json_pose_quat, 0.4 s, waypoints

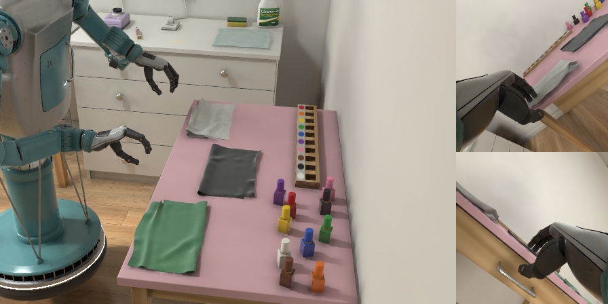R 470 -189 761, 77 1 -63, 63 1 77, 43, tips 15 18 124, 21 76 125, 4 77 125. L 475 102 840, 31 0 -95, -95 -1 -31, 29, tips 15 -24 124, 21 -69 125, 4 -69 125. Base. Camera 875 -1483 1560, -10 86 -51, 99 13 3
{"right": {"position": [0.470, -0.189, 0.761], "rotation": [0.300, 0.635, 0.643, 0.305], "gripper": 0.043, "thumb": [0.015, 0.018, 0.124], "index": [0.021, 0.076, 0.125], "middle": [0.004, 0.077, 0.125]}, "left": {"position": [0.475, 0.102, 0.840], "rotation": [0.113, -0.702, 0.694, -0.111], "gripper": 0.029, "thumb": [0.015, -0.024, 0.124], "index": [0.021, -0.069, 0.125], "middle": [0.004, -0.069, 0.125]}, "base": [0.000, 0.000, 0.000]}

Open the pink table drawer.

{"right": {"position": [0.491, -0.236, 0.694], "rotation": [0.404, 0.577, 0.583, 0.406], "gripper": 0.044, "thumb": [0.015, 0.017, 0.124]}, "left": {"thumb": [0.015, -0.025, 0.124]}}
